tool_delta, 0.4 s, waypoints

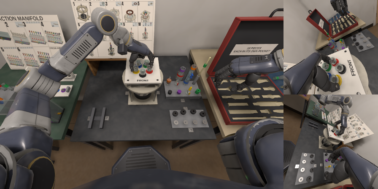R 316 330 246, 0 100 -1, -87 0 49, 36, tips 15 22 124, 23 72 126, 6 72 125, -10 40 66, -22 39 60. L -3 373 393, 1 100 -1, -95 0 -32, 76, tips 15 -3 125, 23 -93 126, 6 -94 125, -10 -43 56, -22 -42 51. Base. Camera 569, 0 84 54, 100 0 0

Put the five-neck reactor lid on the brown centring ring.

R500500500500500500501t500500500r500500500l500500500 L500500520500500500485t500472498i502513501m498515499r500500500l501501500
